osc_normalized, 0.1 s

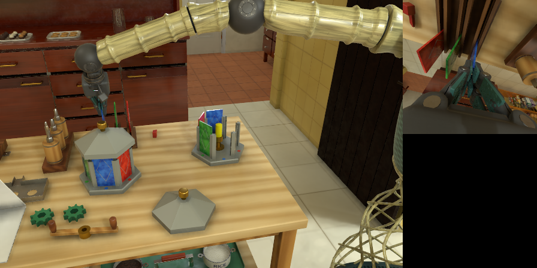R 1072 -334 123, 10 -42 -90, 97 25 -1, 3. Camera 682 757 641, 3 -87 -50, -100 -3 0

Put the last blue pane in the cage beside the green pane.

[-0.001, -0.003, 0.077, 0.000, 0.000, 0.000, 1.00]
